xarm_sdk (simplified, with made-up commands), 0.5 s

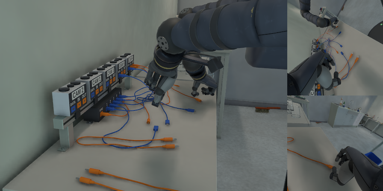R 283 -213 27, 20 -29 -94, -73 -68 5, 9, tips 17 30 107, 18 64 108, 6 43 75, -10 40 67, -22 39 60. L 358 274 148, 34 2 -94, -5 100 0, 11, tips 17 -28 106, 17 -66 108, 7 -44 74, -10 -40 66, -21 -39 60. Base. Camera 198 952 397, 26 -91 -31, -96 -28 1
right.set_servo_cartesian([282.8, -212.8, 27.1, 176.7, -20.1, -45.8])
right.set_gripper_position(75)
right.move_thumb(17.4, 30.3, 106.8)
right.move_index(17.9, 64.5, 107.5)
right.move_middle(6.1, 43.2, 74.5)
right.move_ring(-9.9, 40.2, 66.6)
right.move_little(-21.6, 39.2, 60.0)
left.set_servo_cartesian([358.2, 273.7, 148.4, -179.9, 20.1, -177.1])
left.set_gripper_position(100)
left.move_thumb(17.3, -28.3, 106.1)
left.move_index(17.4, -65.6, 107.7)
left.move_middle(6.6, -43.6, 74.0)
left.move_ring(-10.2, -40.1, 66.0)
left.move_little(-20.8, -38.9, 59.8)
base.move(0.0, 0.0, 0.0)

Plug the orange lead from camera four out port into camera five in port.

right.set_servo_cartesian([283.5, -212.6, 19.4, 176.9, -19.9, -46.0])
right.set_gripper_position(74)
right.move_thumb(17.5, 30.4, 106.8)
right.move_index(17.8, 64.4, 107.4)
right.move_middle(5.7, 43.8, 73.9)
right.move_ring(-9.9, 40.2, 66.7)
right.move_little(-21.5, 39.2, 60.1)
left.set_servo_cartesian([358.1, 273.4, 148.8, -180.1, 20.1, -177.2])
left.set_gripper_position(99)
left.move_thumb(17.3, -28.0, 105.4)
left.move_index(17.3, -65.4, 107.6)
left.move_ring(-10.4, -40.2, 66.0)
left.move_little(-20.4, -38.9, 59.8)
base.move(-0.1, 0.0, 0.0)
